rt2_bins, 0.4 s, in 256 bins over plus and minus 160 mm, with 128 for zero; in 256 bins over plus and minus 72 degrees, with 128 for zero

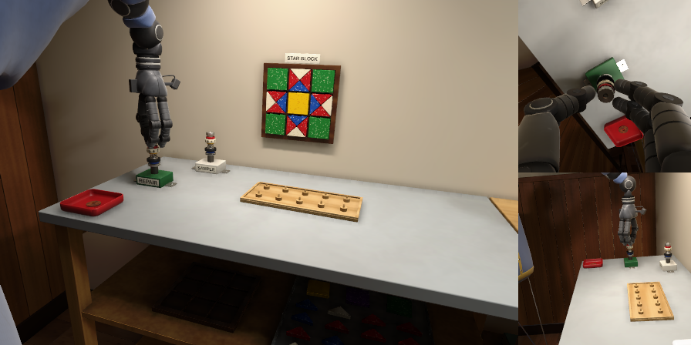R 623 335 124, -1 0 -100, -19 -98 0, 26, tips 0 -25 177, 15 23 178, -15 24 178. Camera 105 -457 331, 74 60 -31, 64 -77 3

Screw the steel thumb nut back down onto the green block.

0 126 128 128 129 128 192 211 128 128 128 128 128 128 128 128 128
